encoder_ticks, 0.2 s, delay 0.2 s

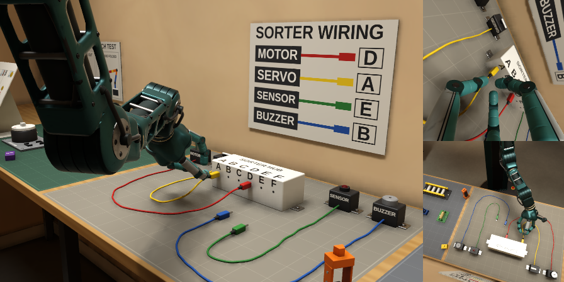R joints -13 17 82 17 -58 74, 635 96 73, 73 -26 -63, -1 -92 38, 19, tips 0 -20 152, 11 6 149, -19 11 152. Torso joints 724. Camera -194 -341 368, 87 43 -24, 44 -90 0
1895,2239,2977,2242,1386,2893,19,0,-20,152,11,6,149,-19,11,152,724

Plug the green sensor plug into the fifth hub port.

1978,2060,3199,2297,1320,2808,25,0,-21,152,18,10,152,-18,10,152,724
